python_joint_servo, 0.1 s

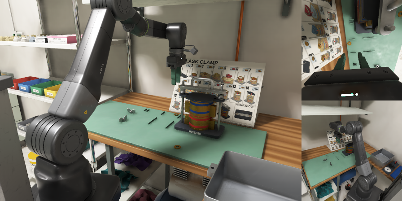R joints 19 44 54 0 83 90, 616 -263 189, -1 0 -100, -95 32 1, 39. Torso joints 482. Base. Camera -401 -358 448, 92 20 -33, 20 -98 -2
arm.servo_j([0.334, 0.760, 0.938, -0.004, 1.450, 1.568])
arm.gripper.move(0.039)
torso.move(0.482)
base.move(0.000, 0.000, 0.000)

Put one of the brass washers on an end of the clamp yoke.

arm.servo_j([0.333, 0.823, 0.974, -0.002, 1.345, 1.568])
